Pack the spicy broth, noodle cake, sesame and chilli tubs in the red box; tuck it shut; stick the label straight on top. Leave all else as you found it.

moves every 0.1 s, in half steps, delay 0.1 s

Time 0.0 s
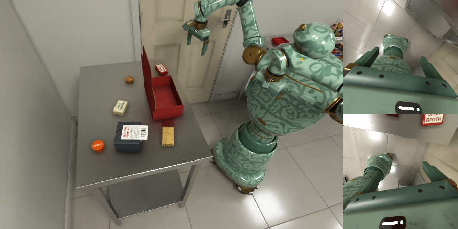C550 R541648495500600500439499579110e600592537 L604649399500600500438500579110e655590348

hold
L499498497
L493494483500502504500e503512481
L479486458502506510500e504532457
R503498499 L467482421503508515500e509554432
L457482385502506522500e517574416
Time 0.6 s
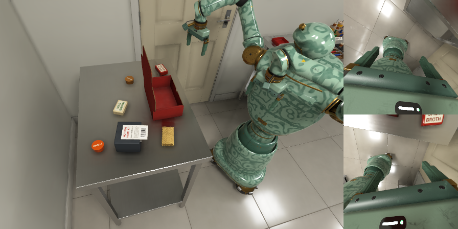C550 R541648495500600500439500579110e600592537 L602648396497600500440498580110e655593344

L456486343498498526500e531596403
L465498310493490526500e543608405
L480514280486480522500e558614411
L507530264480472517500e568612427
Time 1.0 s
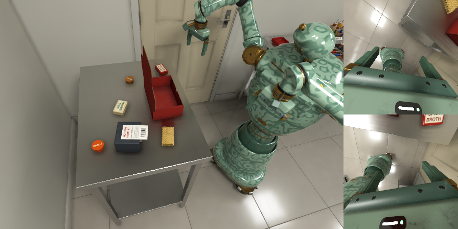C550 R541648495500600500439500579110e600592537 L594645365481598500441489580110e661612325

L536542273477468510500e573602443
L557542297476466503500e573582459
L562538343479472498500e559564474
L550526393484480496500e541538486
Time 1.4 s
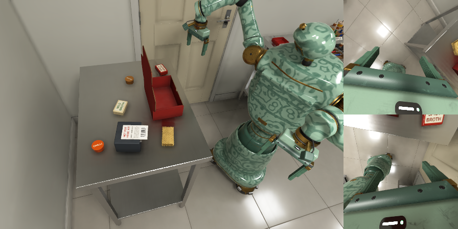C550 R542648495500600500439499579110e600592538 L600653319475595482426494567110e676633313

L528514447490488497500e522520493
L508502484
hold
L499498502
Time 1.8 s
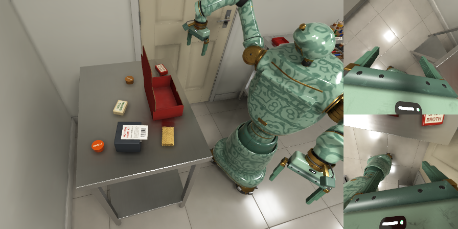C550 R542648495500600500439499579110e600593538 L606657305479594473420500560110e681638311

hold
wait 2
L501498503
hold
L502498501
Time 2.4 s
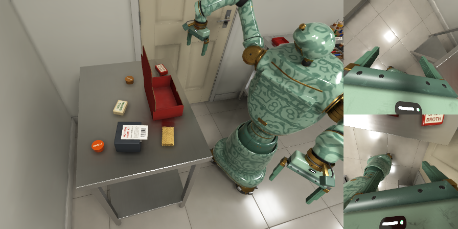C550 R541648495500600500439499579110e600593537 L606657305479594472420500560110e681638311

hold
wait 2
R500504504498500499500
R498514512494498499500e495528522
R498524517490496497500e488554539
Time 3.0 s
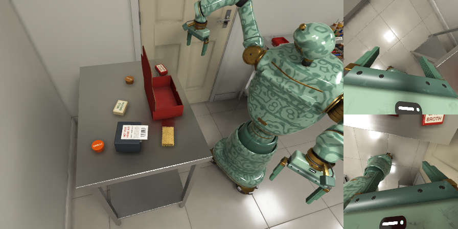C550 R541649495500600499439500579110e600593538 L606657305479594473420500560110e681638311

R496536516488494498500e481574549
R492546507486490497500e470592548
R488554493486484497500e457604538
R484556476487478500500e444614525
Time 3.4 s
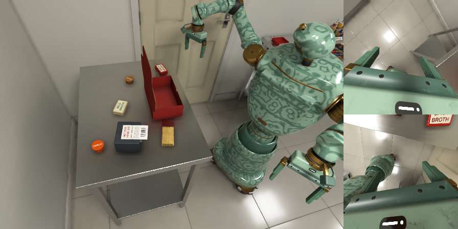C550 R540657498502599490434509575110e596607547 L606657305479594473420500560110e681638311

R478550457489472503500e435612509
R475542440492470507500e425600488
R473528427497468510500e419584469
R474514421500468513500e420566458
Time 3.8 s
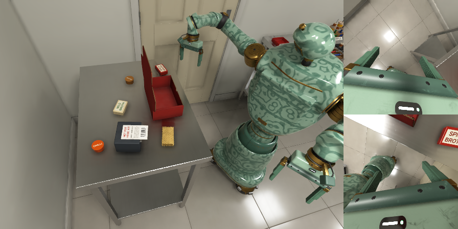C550 R535667488503598483421513559110e583630549 L606656305479594472420500560110e681638311

R476502424501472516500e432546453
R480492435502476517500e445528455
R488492451501482514500e460516463
R492492469500490509500e475508475
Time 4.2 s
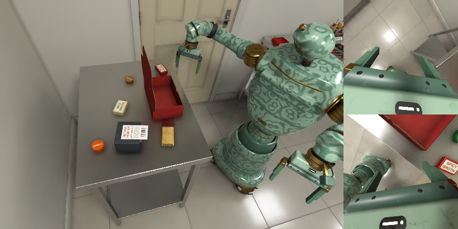C550 R530668473495599484410503542110e568641540 L606657305479594472420500560110e681638311

R498496487500496504500e489504492
R501498498e497500501
Re500498500
hold
